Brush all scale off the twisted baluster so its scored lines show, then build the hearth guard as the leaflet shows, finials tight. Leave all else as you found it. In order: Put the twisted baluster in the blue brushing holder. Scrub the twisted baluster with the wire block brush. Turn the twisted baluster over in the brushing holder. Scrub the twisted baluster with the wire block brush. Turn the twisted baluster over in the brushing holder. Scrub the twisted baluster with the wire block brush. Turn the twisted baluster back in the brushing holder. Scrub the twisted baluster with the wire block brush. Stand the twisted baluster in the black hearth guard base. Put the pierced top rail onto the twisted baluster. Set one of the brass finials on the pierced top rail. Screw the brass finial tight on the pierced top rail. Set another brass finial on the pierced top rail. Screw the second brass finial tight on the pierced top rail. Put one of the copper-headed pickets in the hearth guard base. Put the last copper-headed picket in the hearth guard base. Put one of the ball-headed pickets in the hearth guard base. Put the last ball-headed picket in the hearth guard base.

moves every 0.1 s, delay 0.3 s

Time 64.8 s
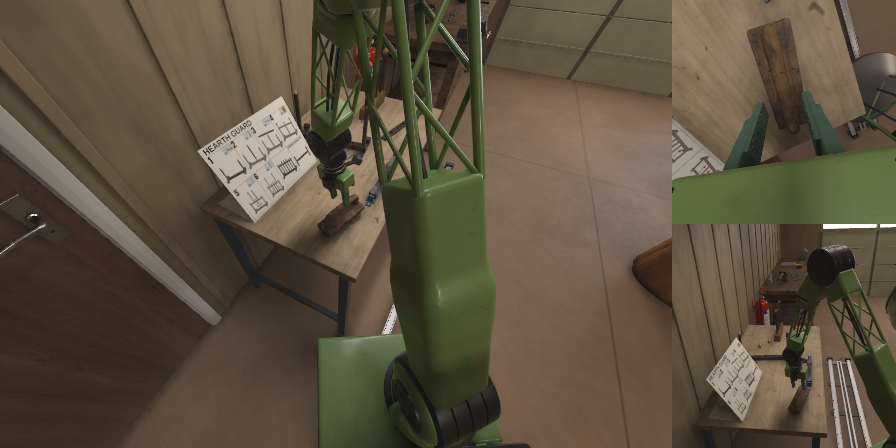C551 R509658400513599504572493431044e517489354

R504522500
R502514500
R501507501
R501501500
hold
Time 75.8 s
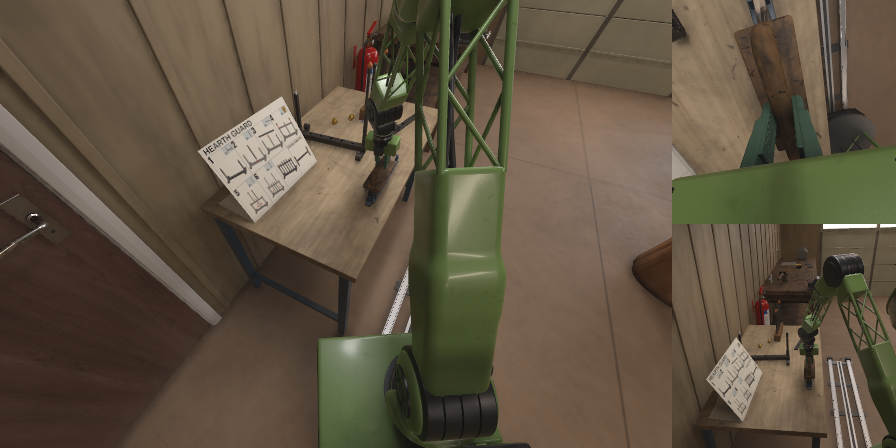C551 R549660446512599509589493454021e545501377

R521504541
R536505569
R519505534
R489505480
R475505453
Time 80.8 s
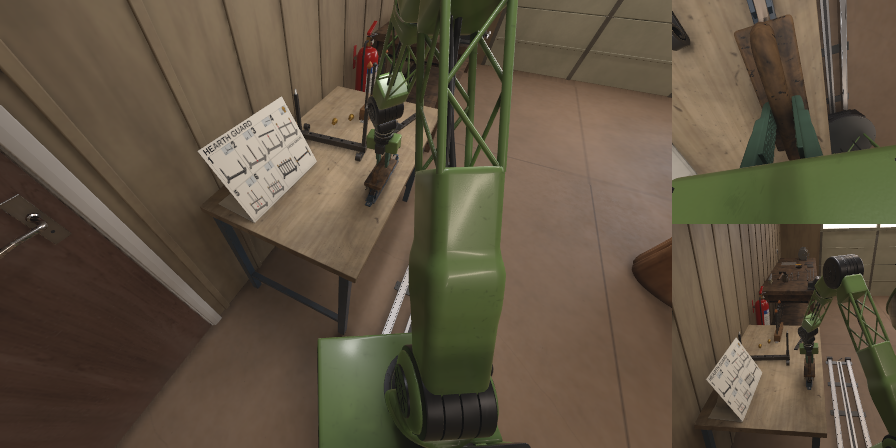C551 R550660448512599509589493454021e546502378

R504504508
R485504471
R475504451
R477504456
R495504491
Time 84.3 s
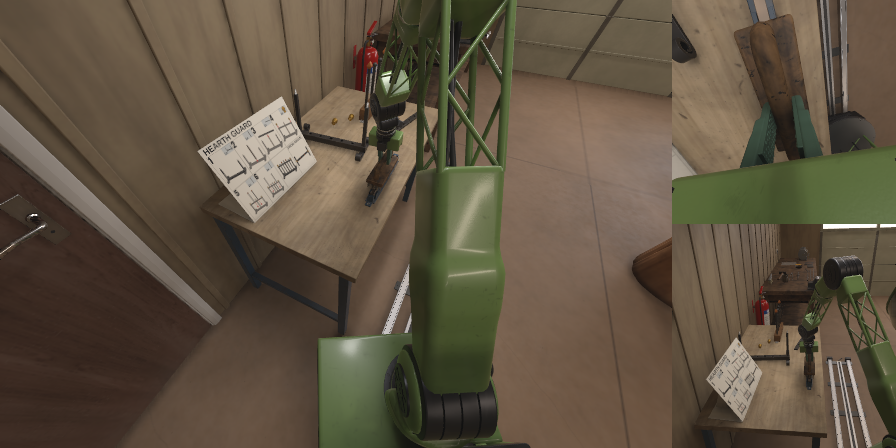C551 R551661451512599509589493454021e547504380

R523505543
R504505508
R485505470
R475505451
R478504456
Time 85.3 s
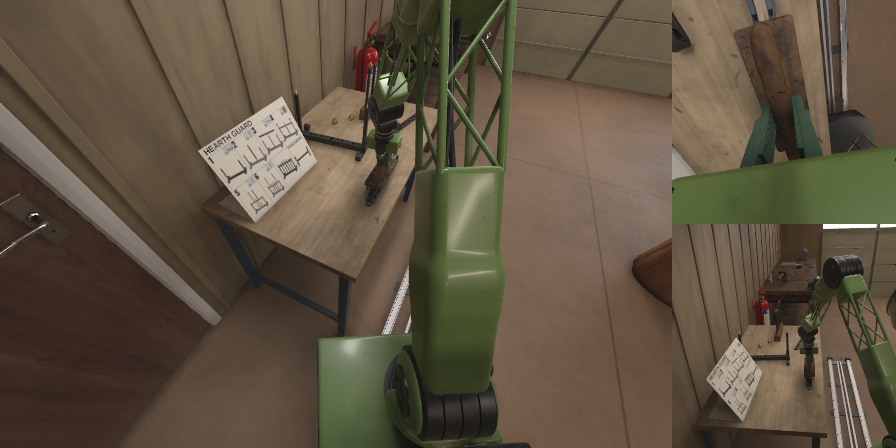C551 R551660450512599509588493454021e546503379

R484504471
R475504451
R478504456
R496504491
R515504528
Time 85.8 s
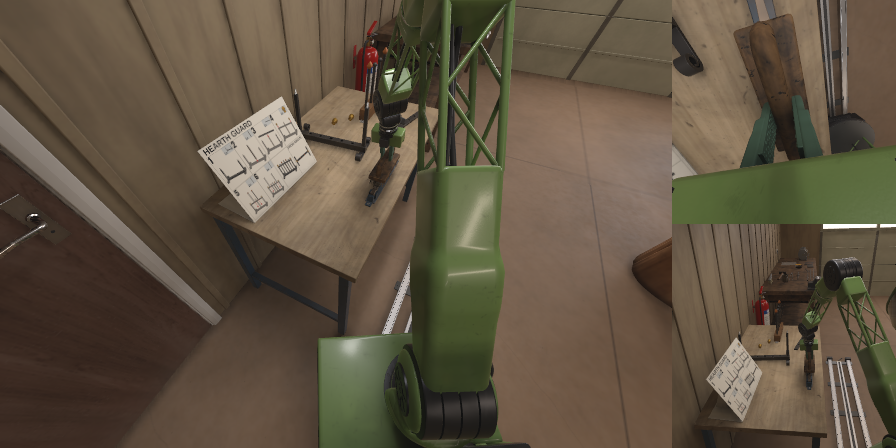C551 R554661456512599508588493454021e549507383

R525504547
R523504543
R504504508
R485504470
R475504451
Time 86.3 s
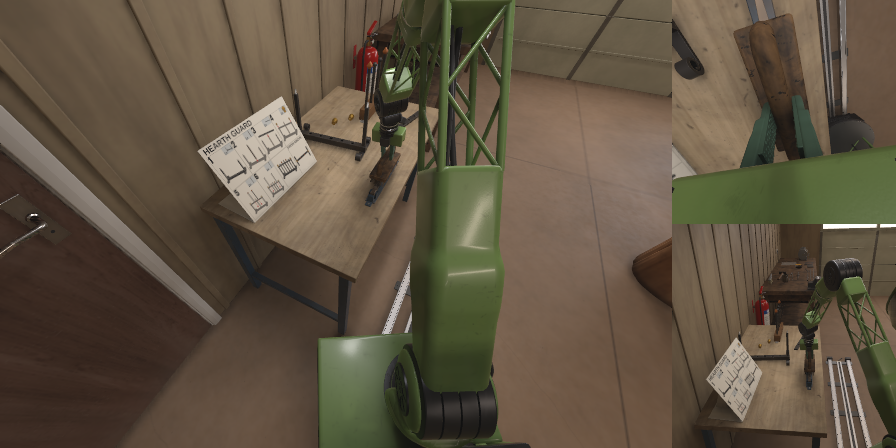C551 R556661459512599508588493454021e550507383

R477504456
R495504491
R516504529
R525504547
R522504542
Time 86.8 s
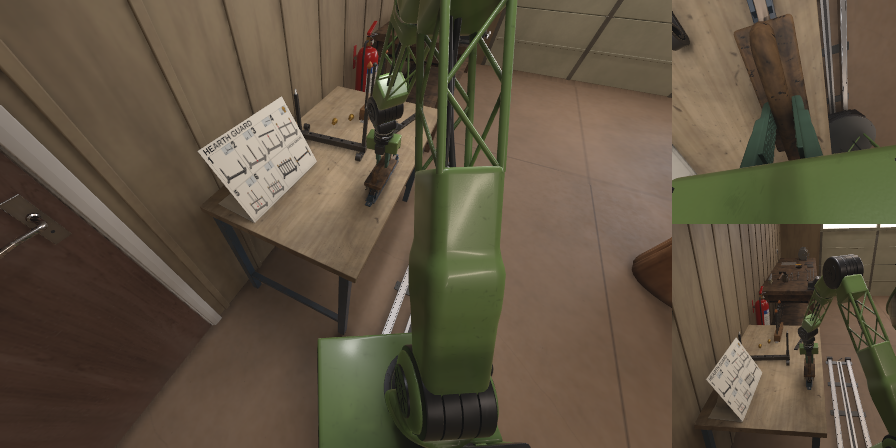C551 R550661448512599509589493454021e546503379

R504504508
R485504471
R475504451
R478504456
R496504491
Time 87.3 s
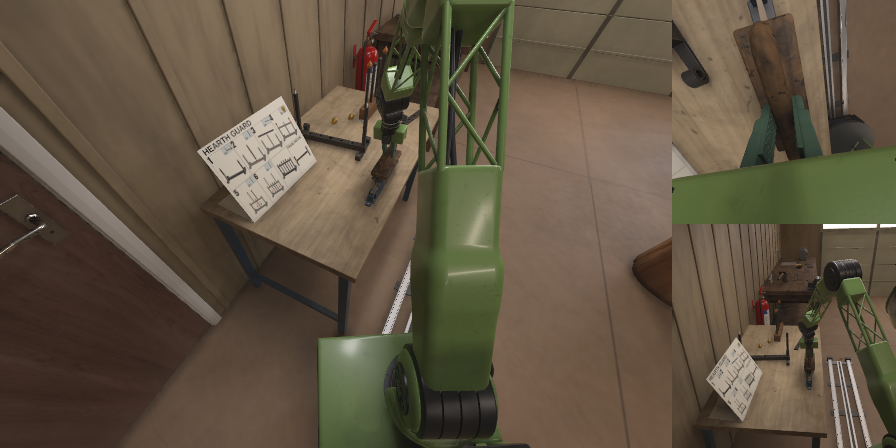C551 R558661463512599508588493454021e550508384

R515504528
R525504547
R523504543
R504504508
R485504470
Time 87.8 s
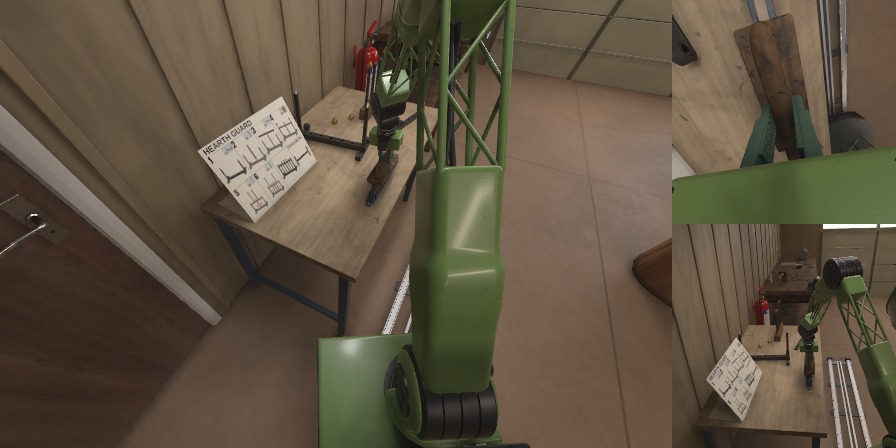C551 R555661457512599508588493454021e548505381

R475504451
R477504456
R495504491
R516504528
R525504547
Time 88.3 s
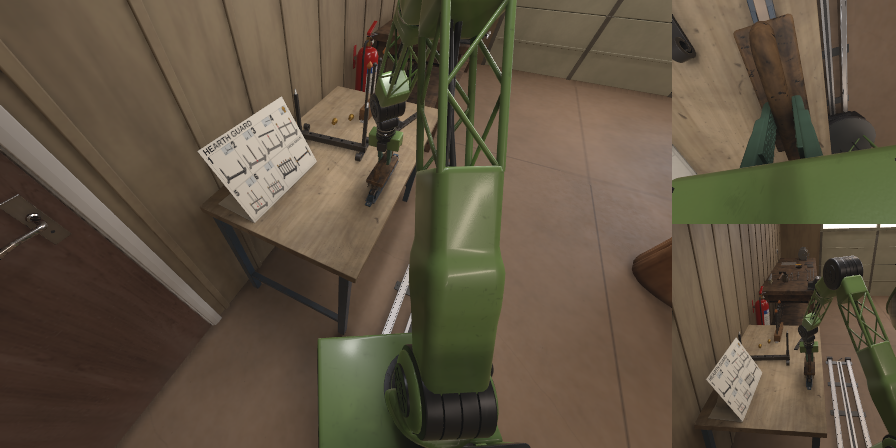C551 R553661453512599509589493454021e547504380

R522504543
R504504508
R485504470
R475504451
R478504456
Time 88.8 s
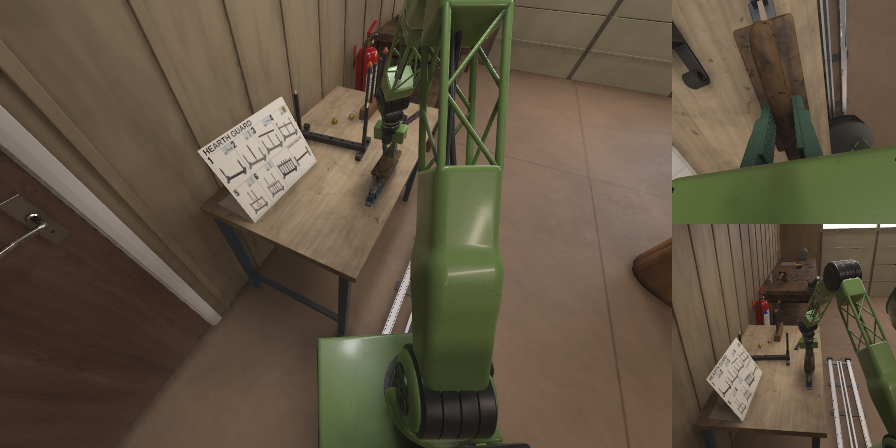C551 R558661464512599508588493454021e551509385

R496504491
R515504529
R525504547
R523504542
R504503508
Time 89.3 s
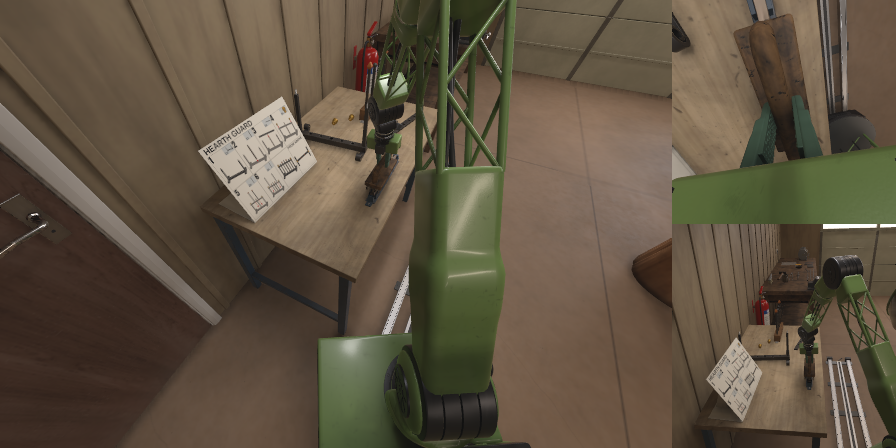C551 R552661452512599508588493454021e546503379

R485503471
R475503451
R477503456
R496503491
R516503529
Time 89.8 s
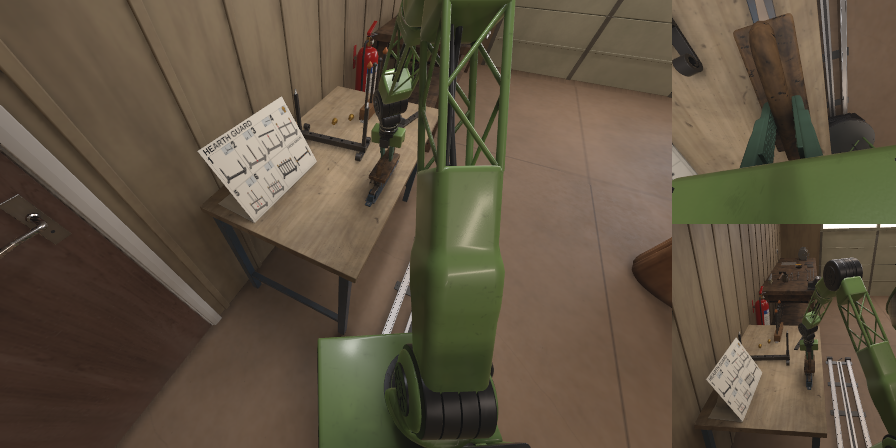C551 R554661456512599508588493454021e549507383

R525503547
R522503542
R504503508
R485503470
R475503451
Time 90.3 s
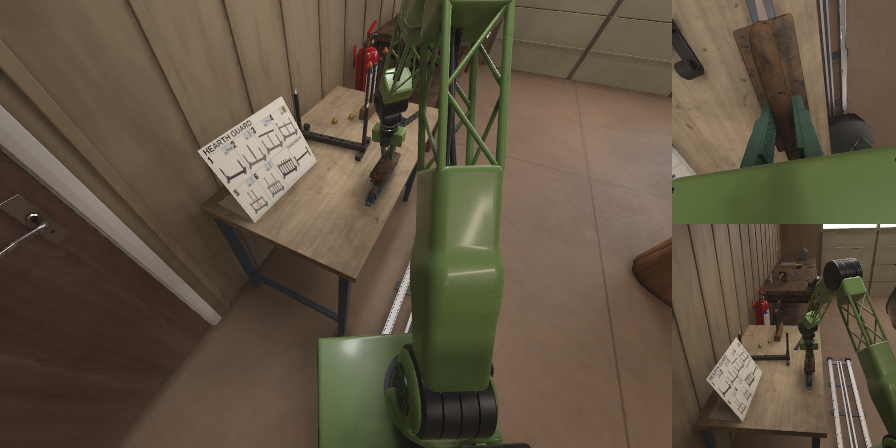C551 R557661462512599508588493454021e550507383

R477503456
R496503491
R514503525
R514503527
hold
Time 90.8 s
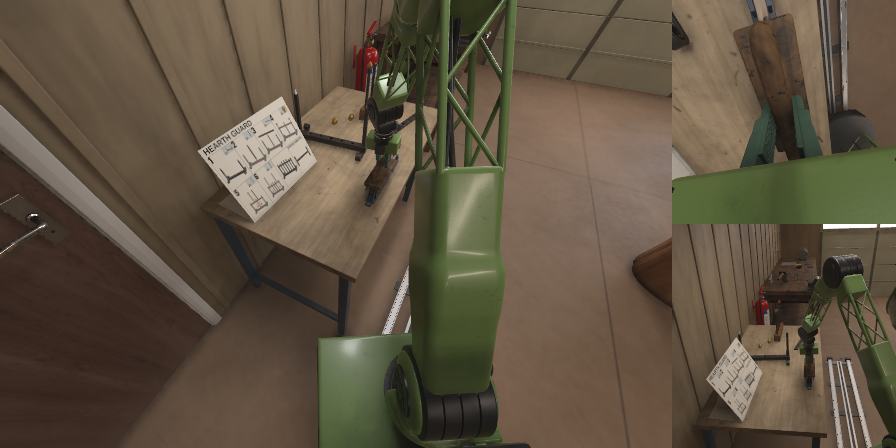C551 R550661449512599509588493454021e546503378

hold
hold
R511504521
R519505536
R505505509
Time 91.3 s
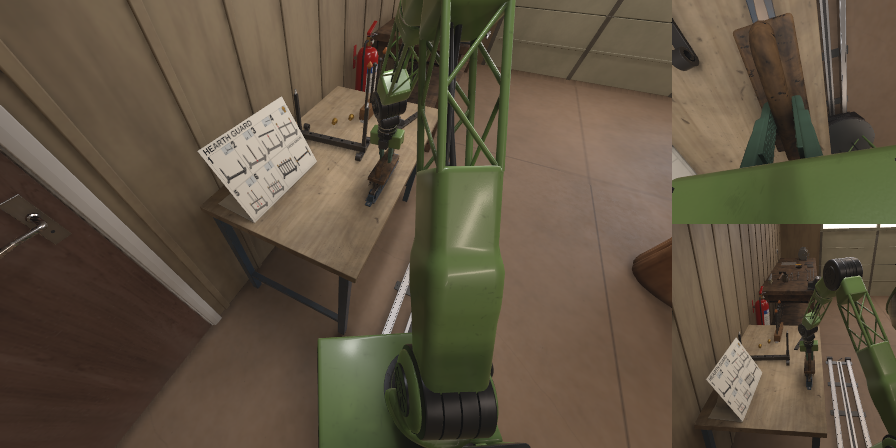C551 R554661456512599508588493454021e548506382

R484505470
R475505451
R478505456
R496505490
R515505528
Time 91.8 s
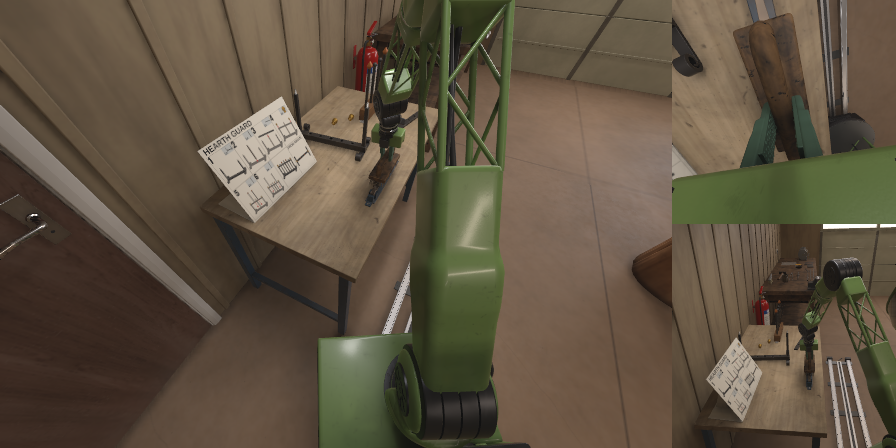C551 R554661456512599508588493454021e549507383

R525505547
R523505543
R504505508
R485505471
R475505451
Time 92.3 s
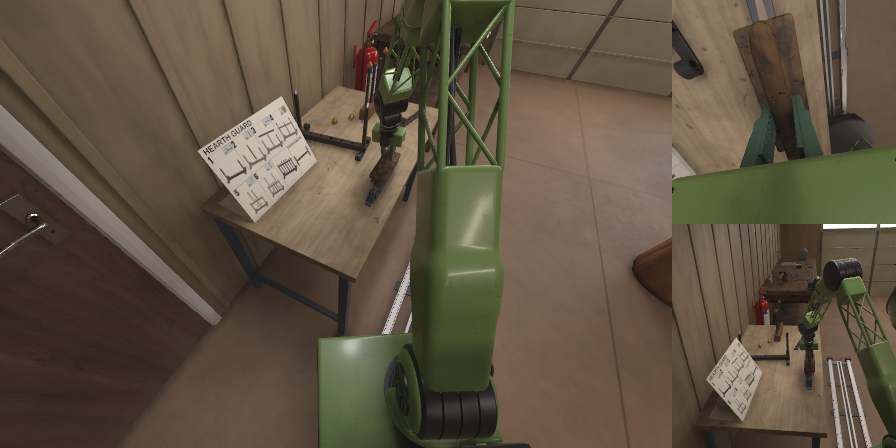C551 R556661459512599508588493454021e550507383

R477505456
R495505490
R516505528
R526505548
R523505543
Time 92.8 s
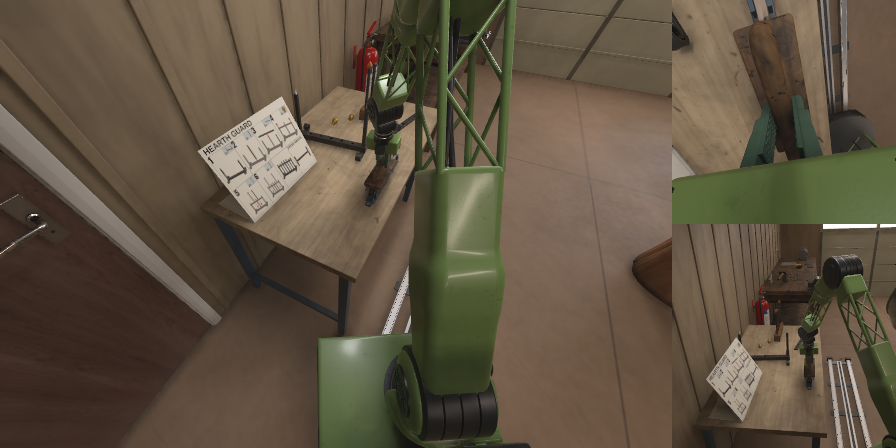C551 R550661449512599509588493454021e546503379

R504505508
R485505470
R475505451
R477505456
R495504491
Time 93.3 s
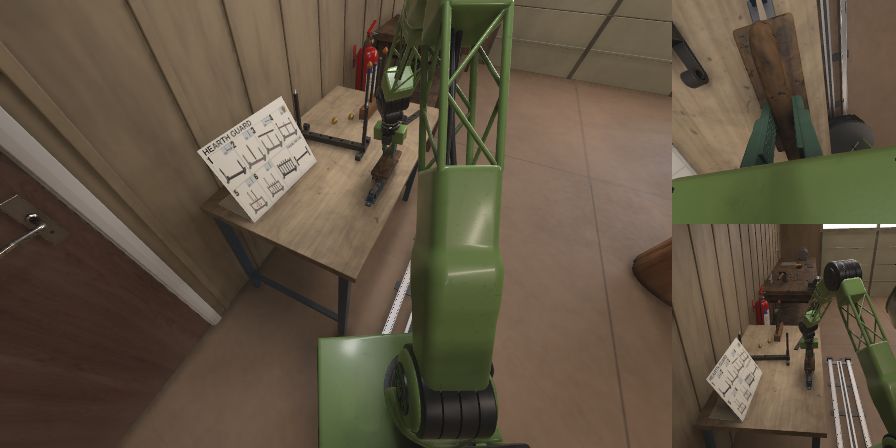C551 R558661463512599508588493454021e550509384

R515505528
R525504547
R523504543
R505504508
R485504470
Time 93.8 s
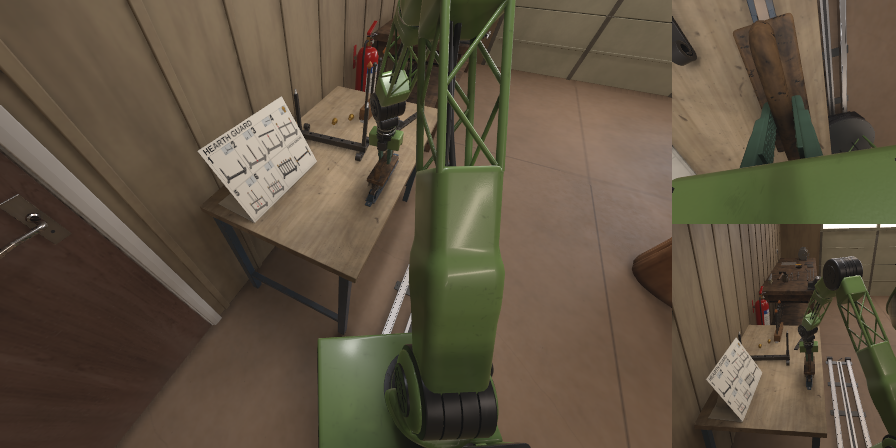C551 R555661457512599508588493454021e548505381

R475504451
R477504456
R496504491
R515504529
R525504547
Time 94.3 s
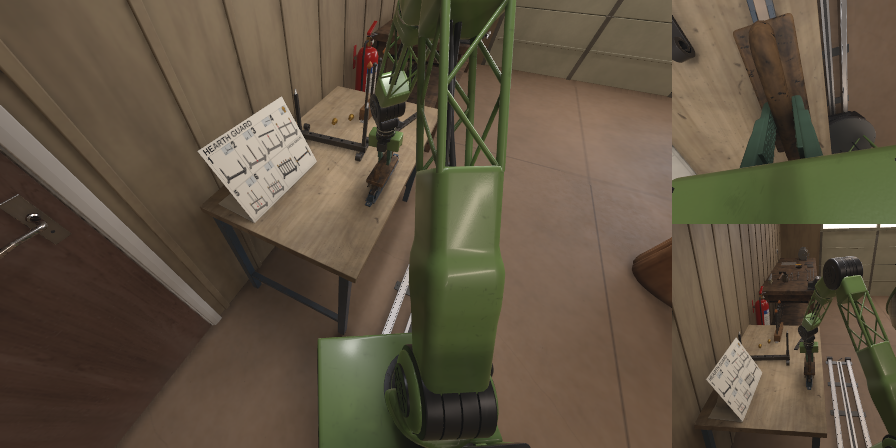C551 R551661450512599509589493454021e547504380

R523504542
R504504508
R485504471
R475504452
R477504456
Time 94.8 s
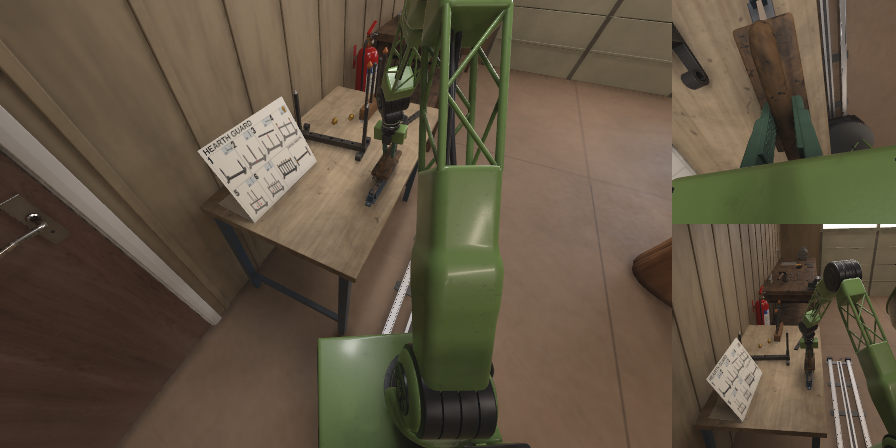C551 R558661464512599508588493454021e551509385

R495504490
R516504528
R525504548
R522504543
R504504508
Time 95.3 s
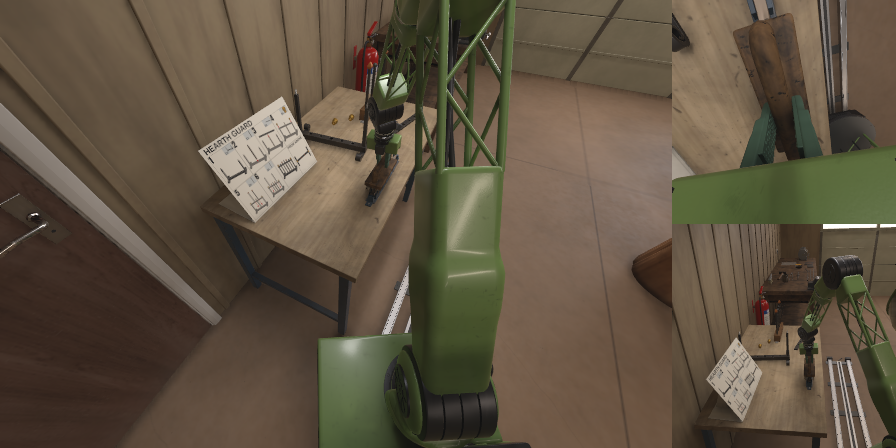C551 R551661450512599509589493454021e546503380

R485504470
R475504451
R478504456
R496504491
R515504528
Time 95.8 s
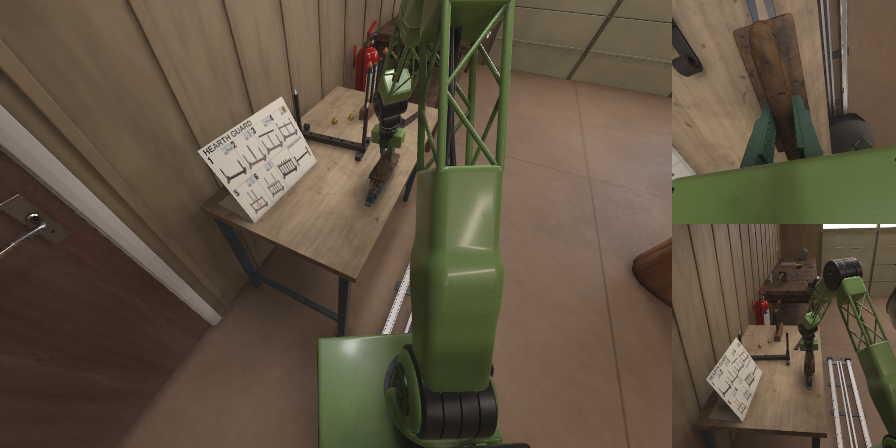C551 R554661456512599509588493454021e549507383

R525504547
R523504543
R504504508
R485504470
R475504451
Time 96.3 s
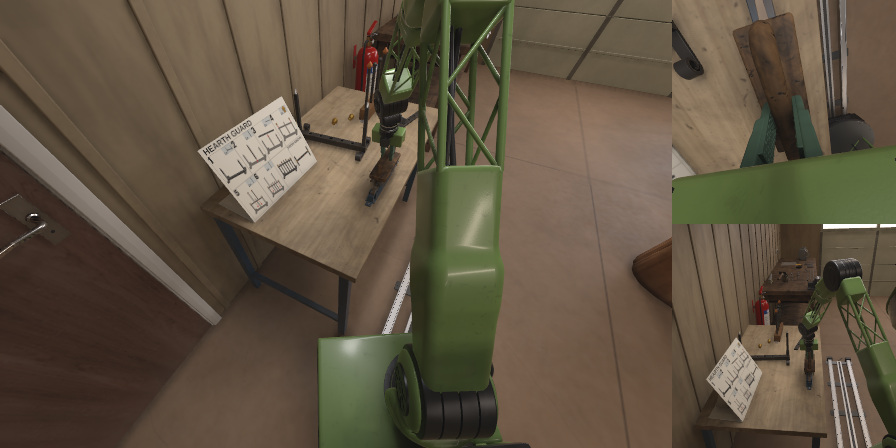C551 R557661462512599508588493454021e549507383

R477504456
R496504491
R516504529
R525504547
R522504542
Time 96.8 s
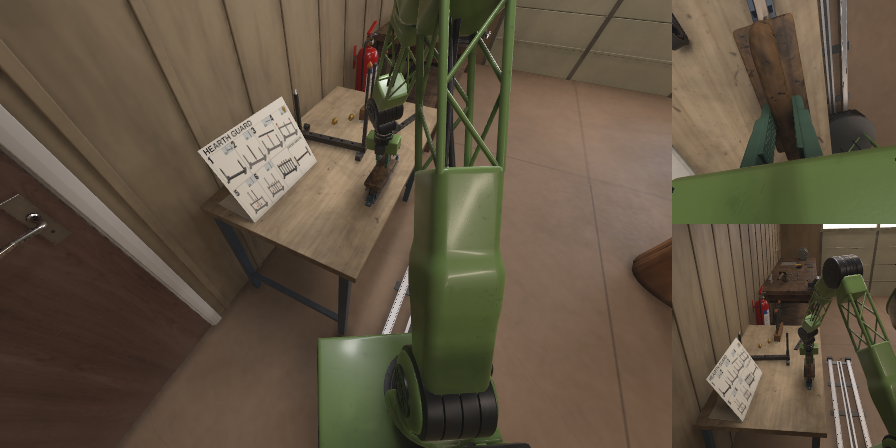C551 R550661449512599509588493454021e546503379

R504504508
R485504471
R475504451
R477504456
R496504491
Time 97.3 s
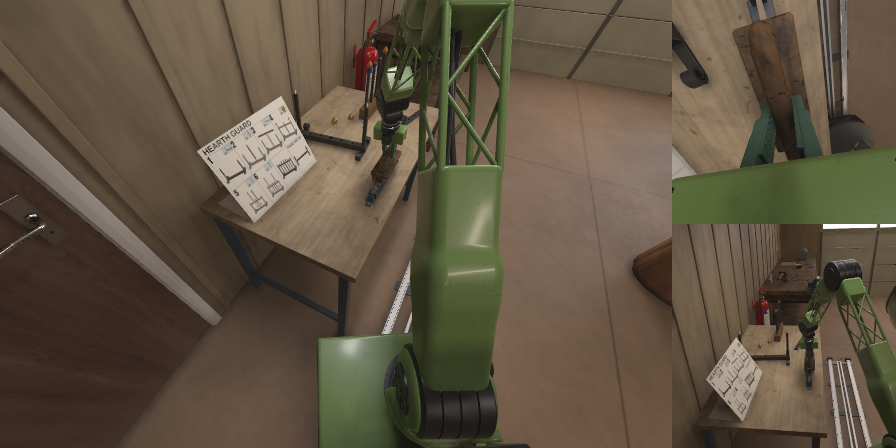C551 R557661461512599508588493454021e551509385

R516504529
R525504547
R522504542
R504504508
R485504470
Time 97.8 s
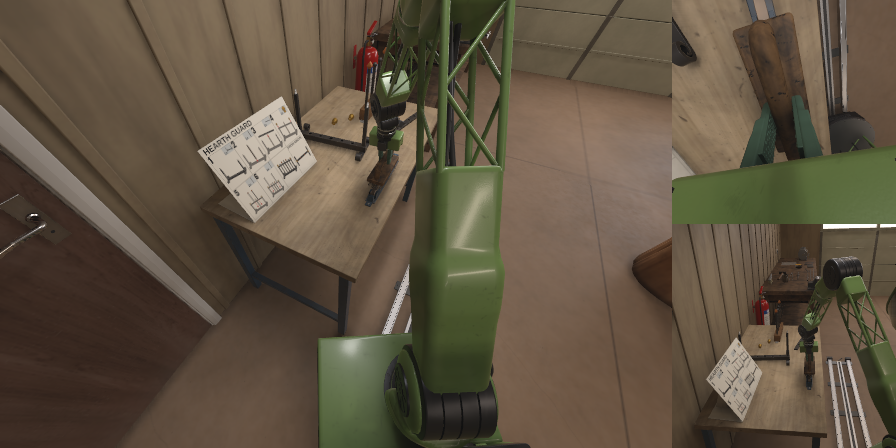C551 R555661457512599508588493454021e548505381

R475504451
R478503456
R496503491
R513503525
R514503526
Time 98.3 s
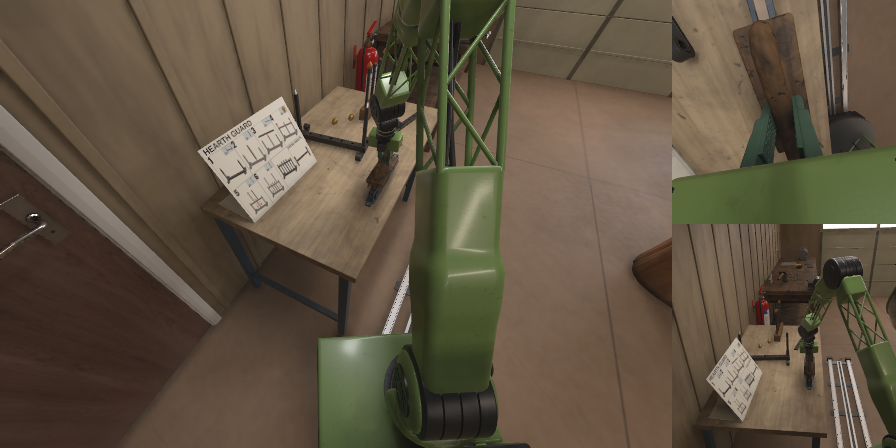C551 R553661453512599509589493454021e547505381

R505503510
hold
hold
R500488488500501501500
R500474475500502501500
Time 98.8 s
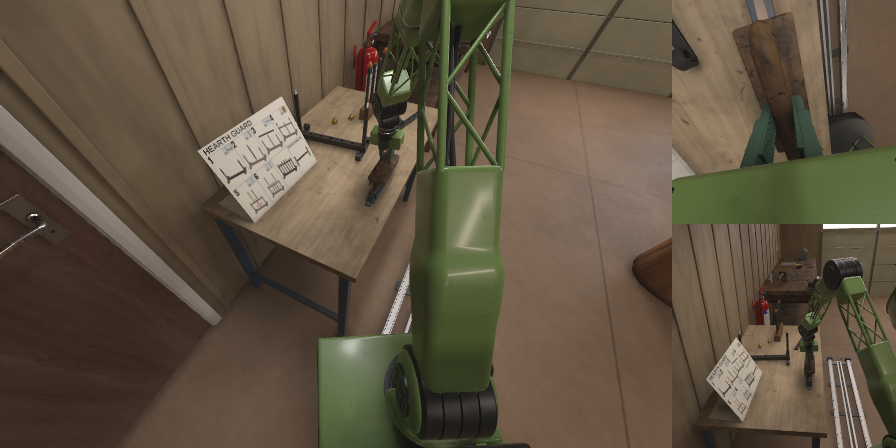C551 R554661456512599508588493454021e548506382

R498468460500504500500
R493476451499505500500
R484485450499505500500
R474493453500506500500
R462502458500506500500
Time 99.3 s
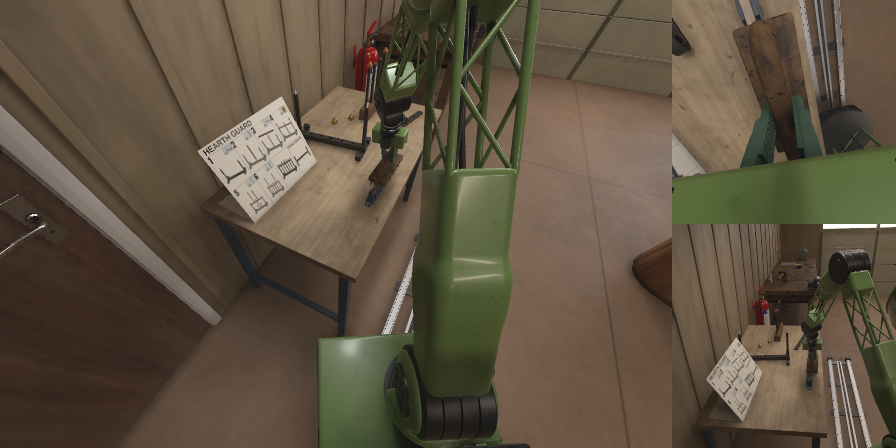C551 R554652443512599507586493450021e548497372

R455506461499506500500
R452508462499506500500
R451509463500505500500
R451508462500505500500
R453511464499506500500
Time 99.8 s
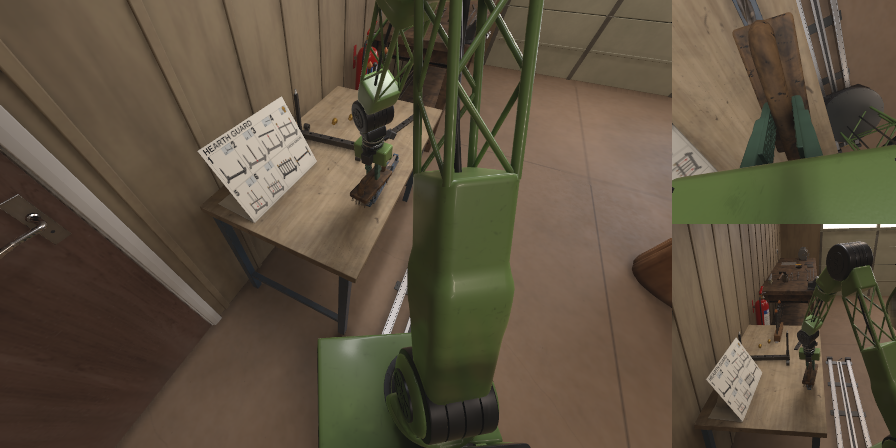C551 R535651419513599506580493441021e538489358

R466524473499506500500
R480536485500505501500
R491538494499503501500
R497531497
R500519499
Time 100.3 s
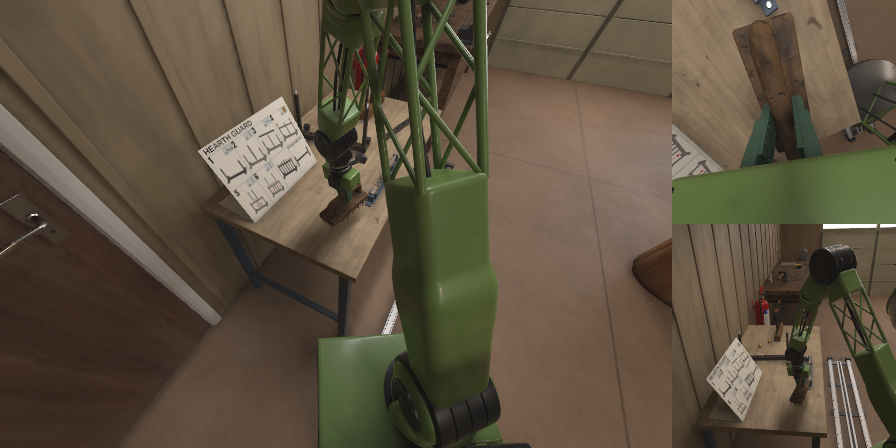C551 R513661401514599505573493432021e520490356

R500507500
R500501500
hold
hold
R500499500
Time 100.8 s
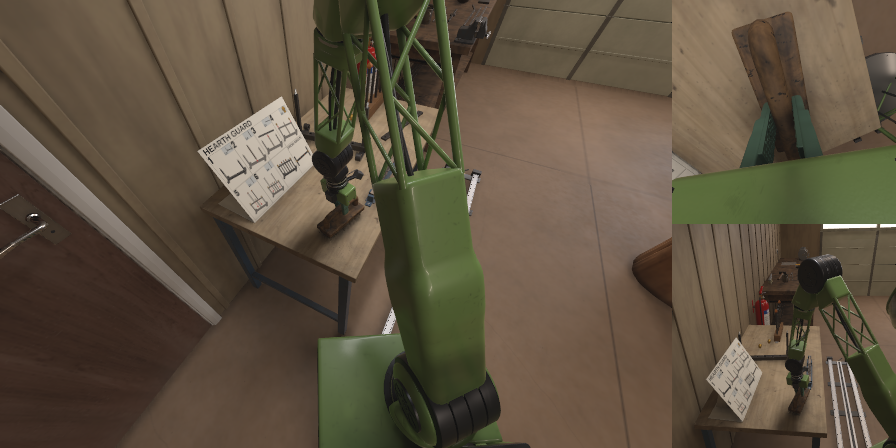C551 R511672400513599504572493431021e514499367

hold
hold
hold
R500500500500500500519
hold
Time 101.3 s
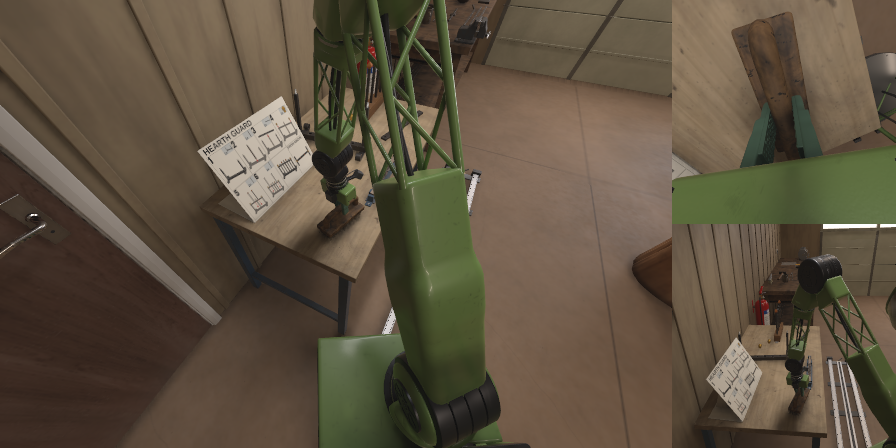C551 R511672400513599504572493431021e514499367

hold
hold
hold
hold
R498482499
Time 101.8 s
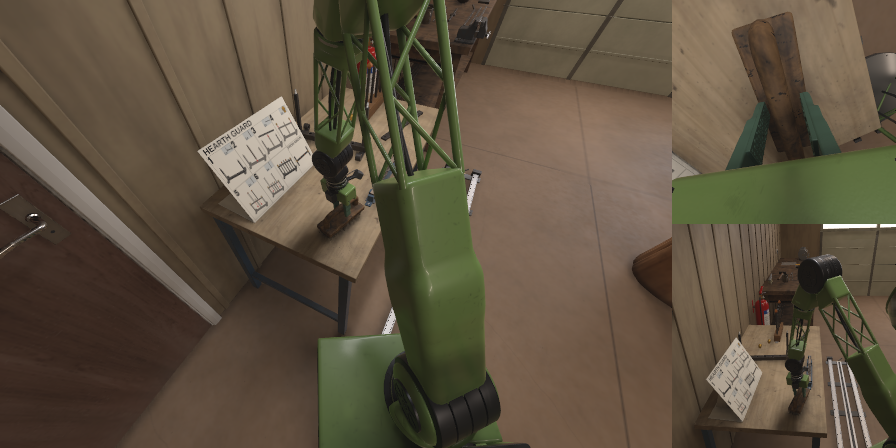C551 R511672400513599504572493431040e514499367

R496464499500500499490
R501456502496499496500
R507463510490498493500
R518484525487498492500
R528506540487497491500
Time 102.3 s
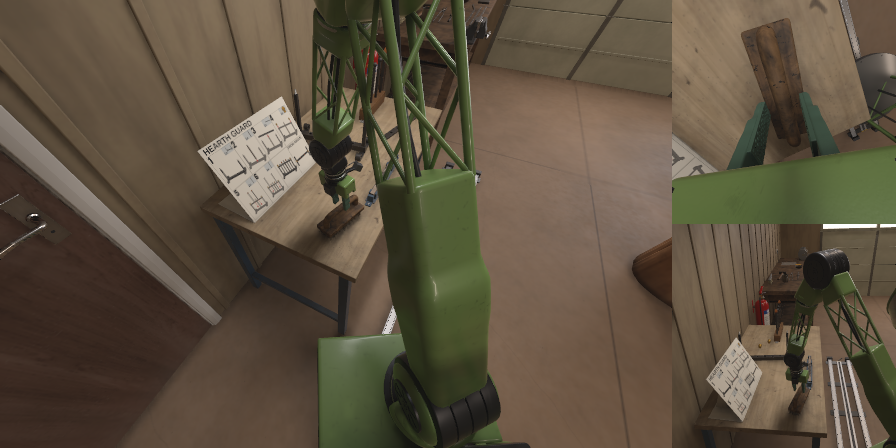C551 R510662400515599503572491431034e516493360

R533519548487497491500
R533518548487497491500
R533518549487498491500
R533520549487498491500
R534519549486497491500
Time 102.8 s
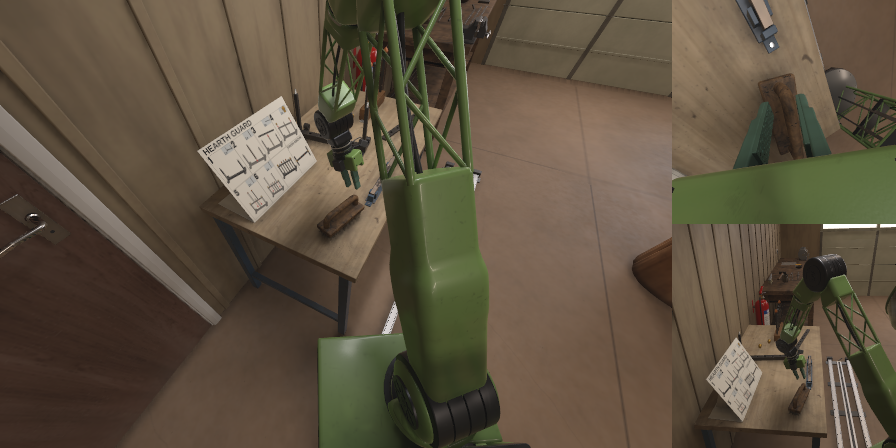C551 R523659418530594481572465440030e520499370

R533518549486497492500
R533518550487498492500
R533518547487498492500
R530521535489498493500
R526520522492498495500
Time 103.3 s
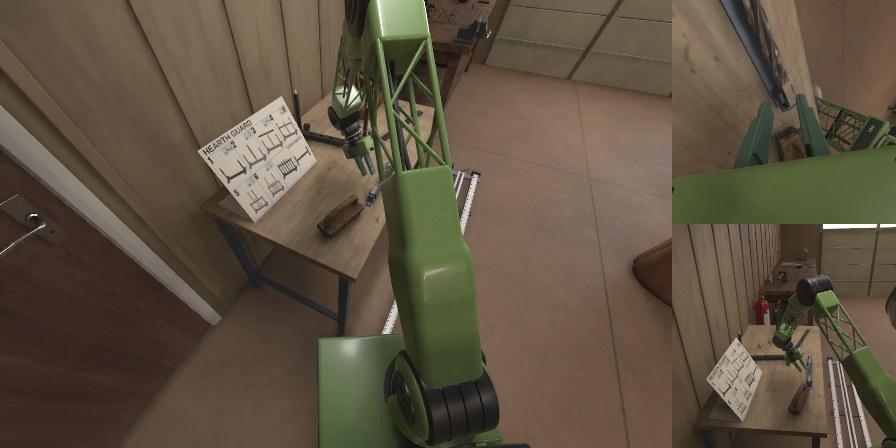C551 R541668445544580460568441456030e526525397

R516512510496499497500
hold
R501500500
hold
hold
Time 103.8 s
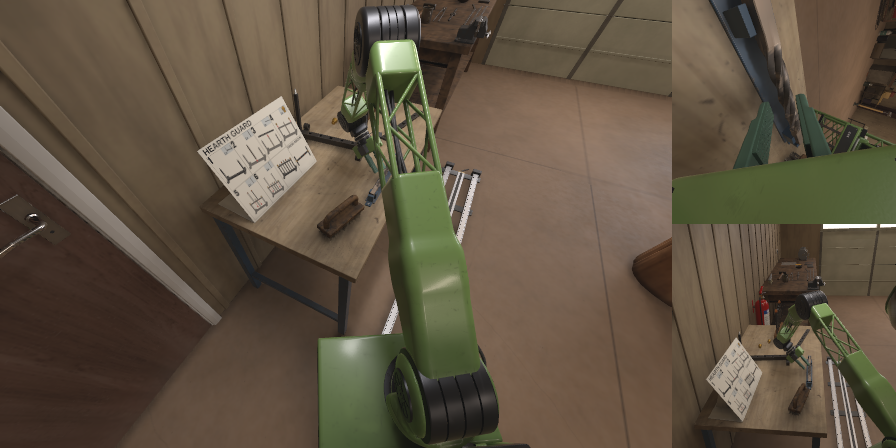C551 R553676459551569449563429467030e531547413

hold
R508511493
R515519486
R513515490
R505505496
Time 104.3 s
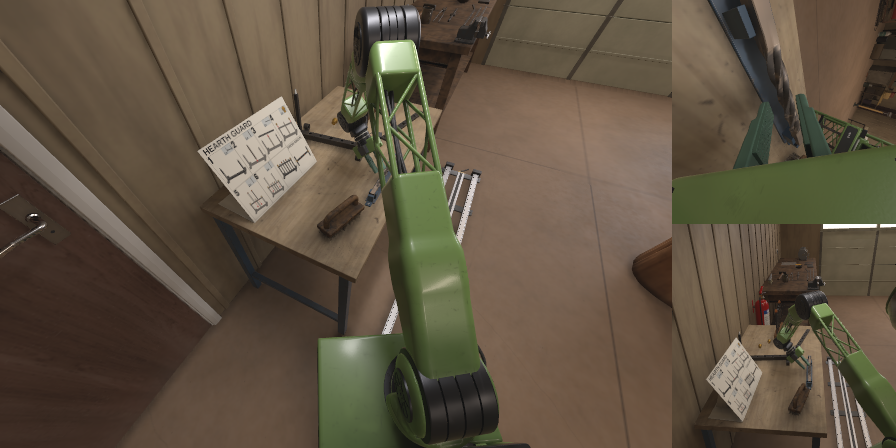C551 R554677458552569449563429467030e531547414

hold
hold
R500501500500500500470
hold
R500500500
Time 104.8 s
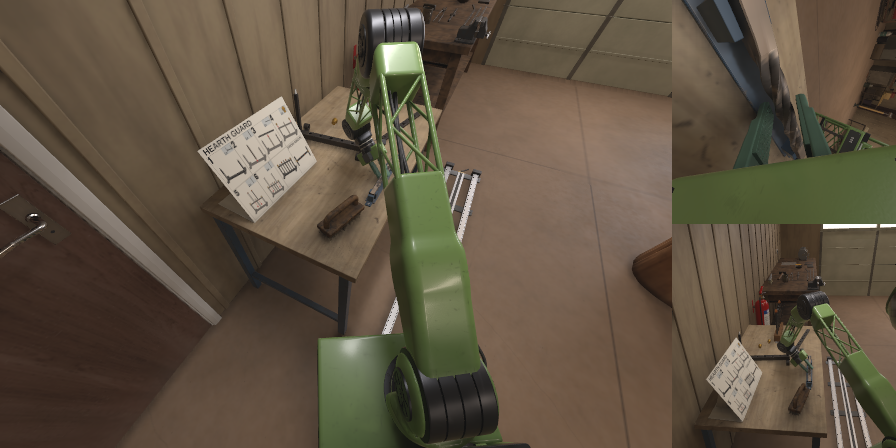C551 R558682455552569449563429467030e534548415

hold
hold
hold
hold
hold
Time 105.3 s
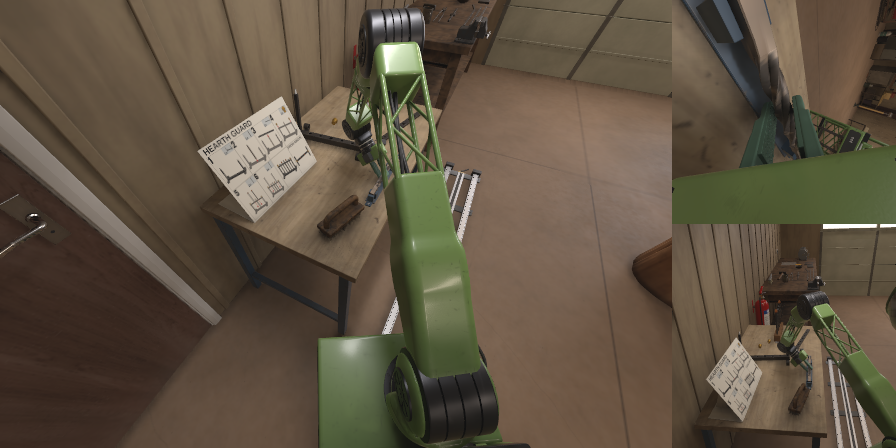C551 R558682455552569449563429467022e534549415

R499495500
R499491500
R500490500
R500494501500500501500
R499497501503500507500
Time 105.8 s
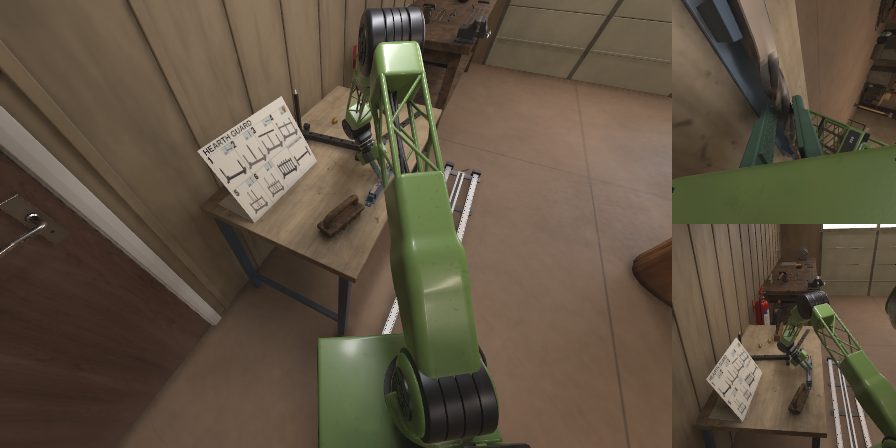C551 R558681454552569449563429467022e534548414

R498499501507500513500
R498500501508500516500
R497501502508500517500
R497500502508501516500
R497499501509501516500
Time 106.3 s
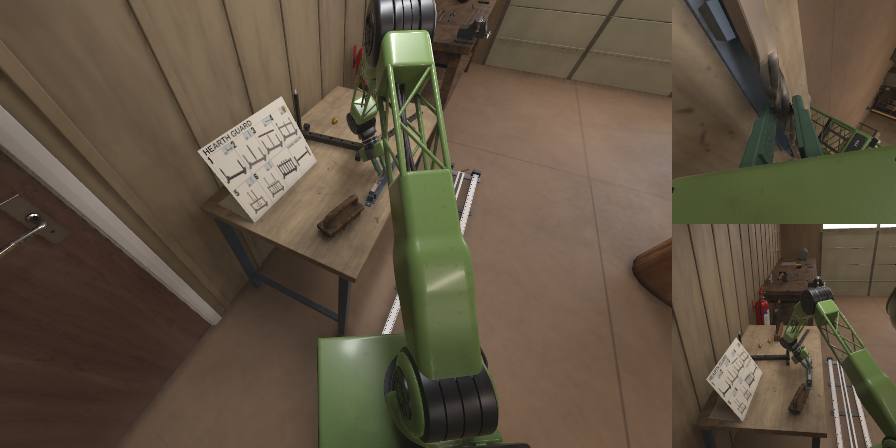C551 R557680455544577453570438464022e537542411

R497500502509500517500
R498498502508500517500
R497497502508500516500
R497498502509500516500
R497498502509500517500
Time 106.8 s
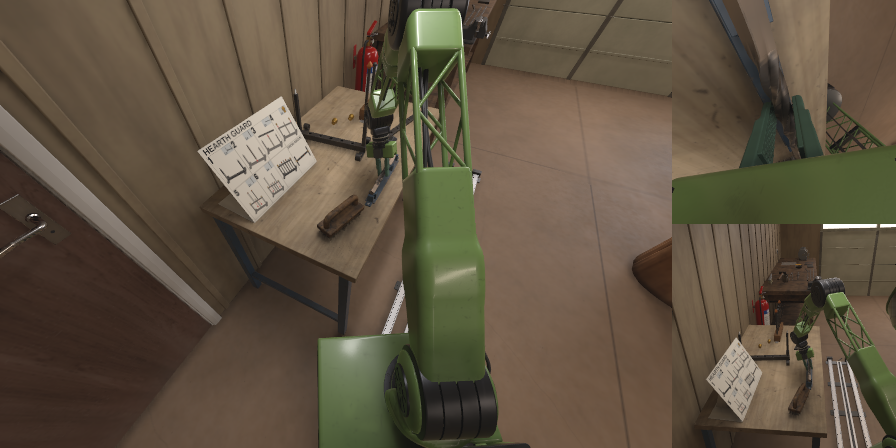C551 R555681456515594468585472456022e547532405

R498498502508500517500
R498498501508500517500
R498499502508500517500
R498498502508501516500
R498497502509501516500
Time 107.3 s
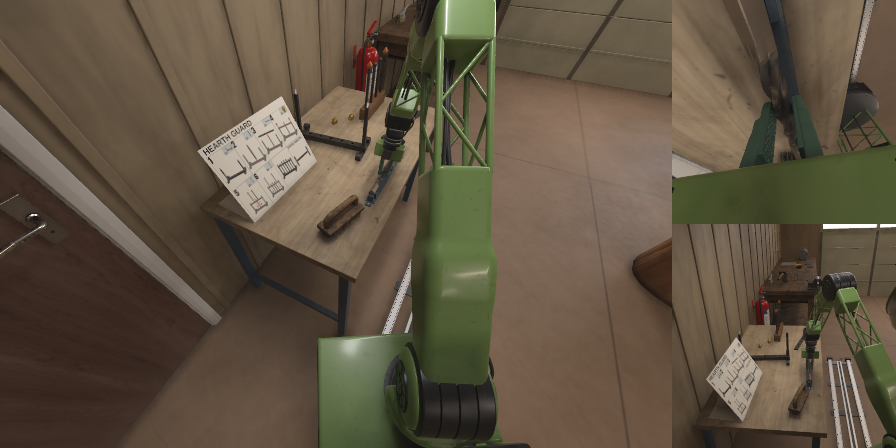C551 R554681457488598482589503454022e558525400

R498497501509500517500
R498497501508500516500
R499498501505500510500
hold
hold
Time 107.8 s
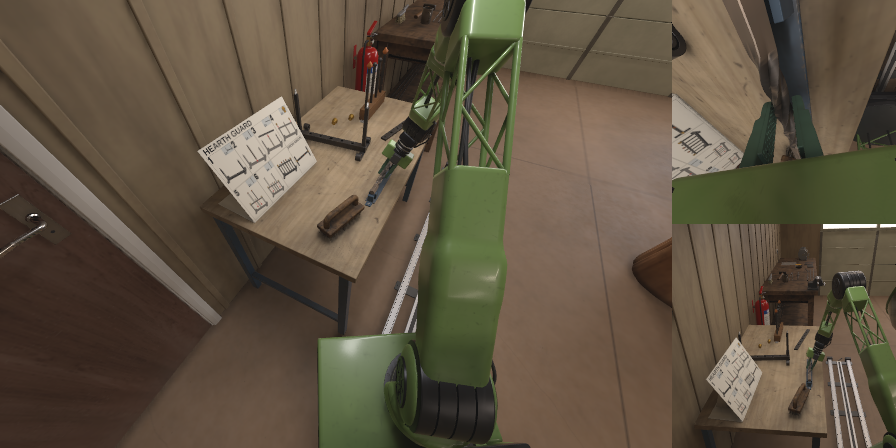C551 R552680458456590499582539458022e570525398

hold
R500500500
R500502500501501501500
R498502500502501504500
R497500500504500507500
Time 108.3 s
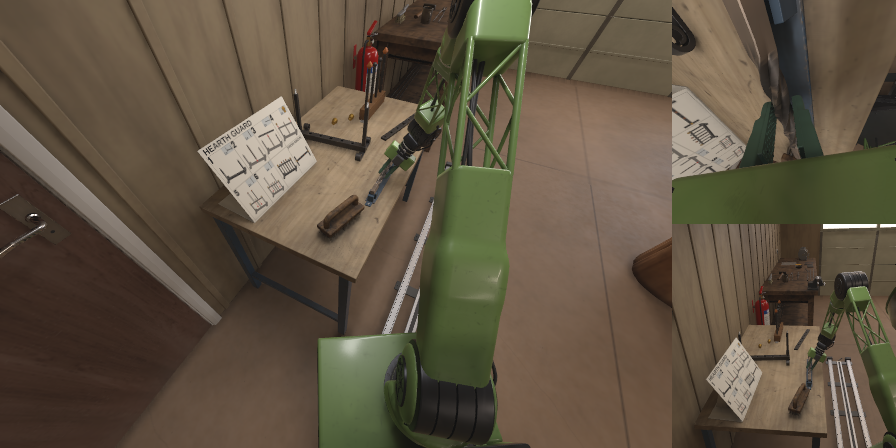C551 R552680458451587502579545459022e573526398

R498500501506500511500
R499500501506500514500
R500501501507500514500
R499501501507500513500
R501500500505500509500
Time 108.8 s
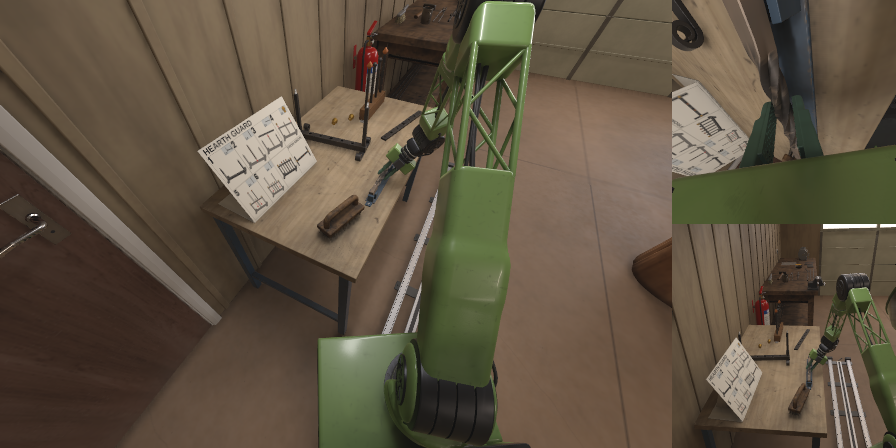C551 R551681458442581507574555462022e577528400

R501499500
hold
hold
R500501500500500500510
R500501500500500500508
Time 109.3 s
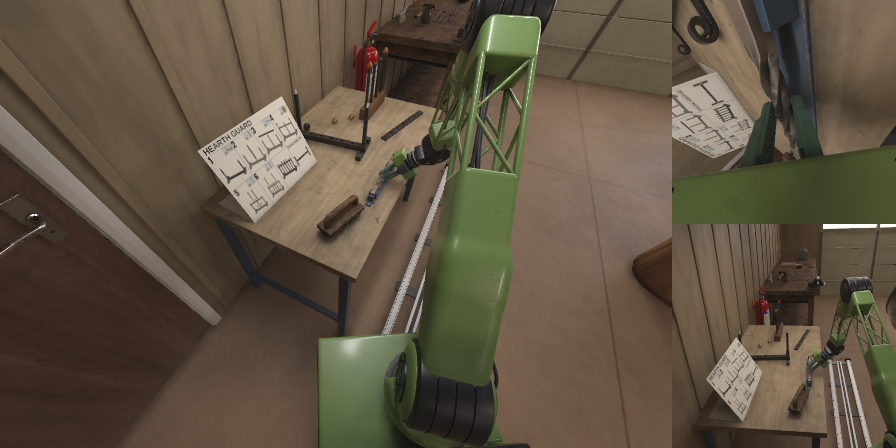C551 R551682459429569514562571468022e584534402

hold
hold
hold
hold
R509486492499501498500
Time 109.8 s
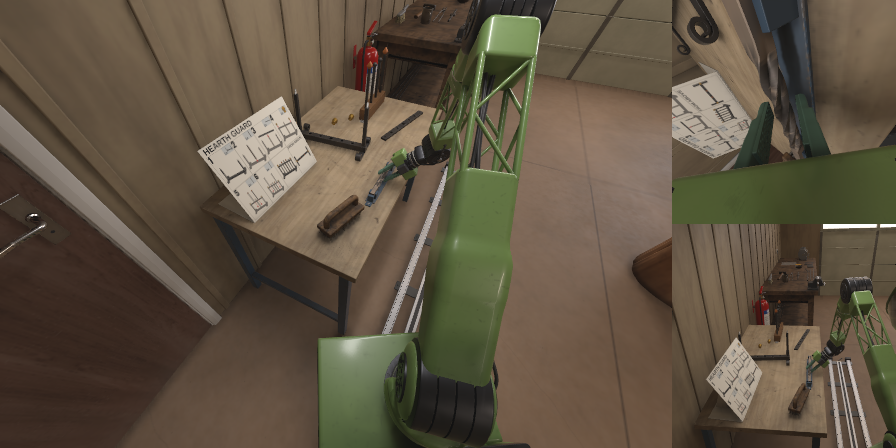C551 R551682459429569514562571468030e584534403

R518472483498502495500
R515464471496503491500
R505466463494504487514
R496467459494505484500
R490470458494506483500
